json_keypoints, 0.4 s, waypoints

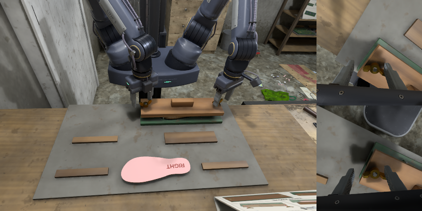R 367 -72 91, 0 -1 -100, -49 87 -1, 61. L 376 254 93, 0 0 -100, 48 -87 0, 61. Base. Camera 900 -88 578, -72 11 -69, 10 99 6
{"right": {"points": [367.5, -71.4, 211.3, 387.3, -107.7, 91.5, 347.6, -36.6, 91.1]}, "left": {"points": [376.4, 253.9, 212.5, 395.8, 218.5, 92.5, 356.5, 289.5, 92.6]}, "base": [0.0, 0.0, 0.000]}

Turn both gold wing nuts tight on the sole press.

{"right": {"points": [410.2, -82.3, 211.2, 430.1, -119.5, 91.7, 390.4, -48.1, 90.8]}, "left": {"points": [333.9, 267.1, 212.3, 353.1, 229.9, 92.7, 313.5, 301.4, 92.0]}, "base": [0.0, -0.9, 0.000]}
